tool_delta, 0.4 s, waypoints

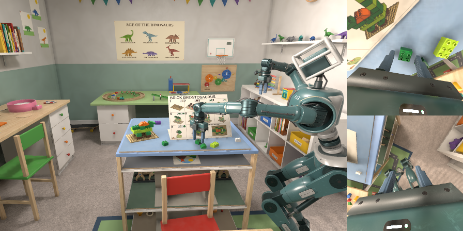R 656 306 1512, 1 100 2, 76 -2 65, 54. L 157 546 1201, 0 100 0, 70 0 -72, 54. Base. Camera 584, 0 31 95, 100 0 0

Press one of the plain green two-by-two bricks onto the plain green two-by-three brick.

R500500501 L500500506499500499500 B500500500
